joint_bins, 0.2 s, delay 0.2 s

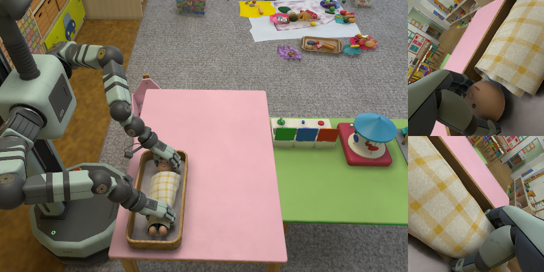R joints 130 67 39 104 40 10 -59, 519 -373 25, 6 0 -100, 100 3 6, 60, tips 12 1 104, 18 75 105, 4 71 106, -11 74 102. L joints 112 -22 64 67 58 7 -10, 514 -168 37, 6 1 -100, -97 23 -6, 54, tips 12 -2 105, 18 -70 105, 4 -67 106, -11 -63 102. Torso joints 544. Base. Camera 709 -958 1057, -5 68 -73, 100 6 -1

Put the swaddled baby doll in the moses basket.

128 128 128 128 128 128 128 255 128 127 128 128 130 128 128 128 128 128 128 128 128 128 128 128 128 128 128 183 128 130 128 128 126 128 128 126 128 128 127 128 128 128 128 128
